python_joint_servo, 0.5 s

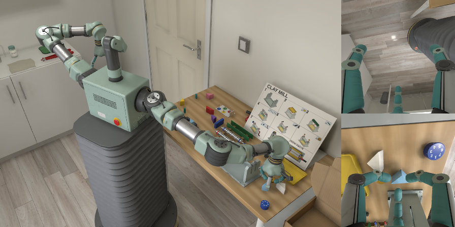R joints 112 109 -119 73 -123 96 -9, 174 -748 49, 0 0 -100, -59 80 0, 35, tips 0 -26 133, 22 13 132, -22 13 133. L joints -1 114 21 134 -92 105 -75, 277 356 304, 0 0 -100, 0 -100 0, 142, tips 0 82 147, 71 -41 147, -71 -41 147. Torso joints 359. Base. Camera -839 -939 1187, 64 47 -60, 57 -82 -4
right.servo_j([1.953, 1.895, -2.075, 1.276, -2.155, 1.680, -0.157])
right.gripper.move(0.035)
right.move_thumb(0.000, -0.026, 0.133)
right.move_index(0.022, 0.013, 0.132)
right.move_middle(-0.022, 0.013, 0.133)
left.servo_j([-0.010, 1.986, 0.367, 2.341, -1.612, 1.838, -1.314])
left.gripper.move(0.142)
left.move_thumb(0.000, 0.082, 0.147)
left.move_index(0.071, -0.041, 0.147)
left.move_middle(-0.071, -0.041, 0.147)
torso.move(0.359)
base.move(0.000, 0.000, 0.000)

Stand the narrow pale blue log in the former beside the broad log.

right.servo_j([1.956, 1.897, -2.084, 1.281, -2.151, 1.668, -0.148])
right.move_thumb(0.000, -0.025, 0.133)
